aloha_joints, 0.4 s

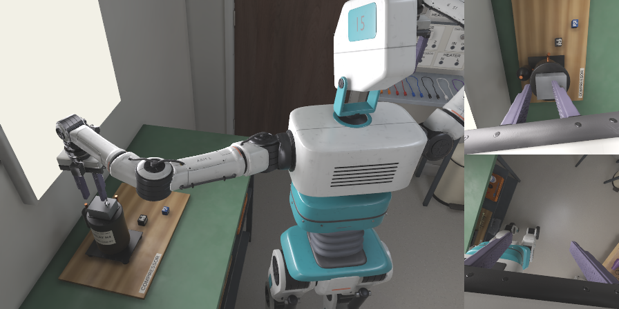R joints -13 141 58 96 -33 108 -130, 305 -214 535, 0 0 -100, 0 -100 0, 128. L joints 74 117 -73 70 -84 95 -60, 126 753 250, 0 0 -100, -24 -97 0, 46. Torso joints 396. Base. Camera -724 406 1090, 76 -8 -64, -10 -99 0
[1.288, 2.044, -1.271, 1.224, -1.466, 1.661, -1.041, 0.36, -0.231, 2.464, 1.021, 1.683, -0.573, 1.888, -2.264, 1.00, 0.396, 0.000, 0.000, 0.000]

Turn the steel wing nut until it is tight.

[1.318, 2.141, -1.304, 1.378, -1.447, 1.646, -0.720, 0.36, -0.230, 2.464, 1.021, 1.683, -0.572, 1.889, -2.264, 1.00, 0.396, 0.000, 0.000, 0.000]
